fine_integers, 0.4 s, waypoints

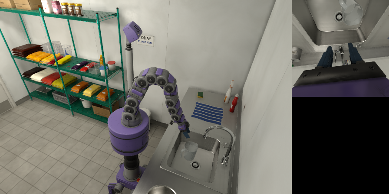R 488 70 386, 49 7 -87, -9 100 2, 47. Base. Camera 533 -957 1425, -30 76 -57, 93 36 0
48796,6996,38637,-1173,26267,622,4725,0,0,0

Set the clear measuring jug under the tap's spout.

50659,9607,22491,-1099,26214,1060,4725,1,-3,1
